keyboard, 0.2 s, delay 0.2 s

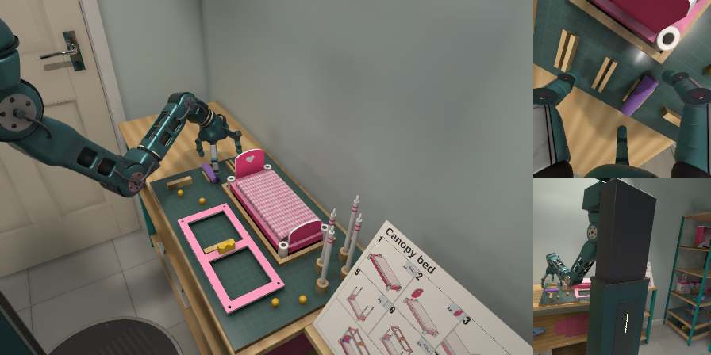R -141 712 993, 10 99 6, -85 12 -51, 128, tips 0 -73 153, 62 36 153, -62 36 153. Base. Camera 790, 1 62 78, 100 -2 0

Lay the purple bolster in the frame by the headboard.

-
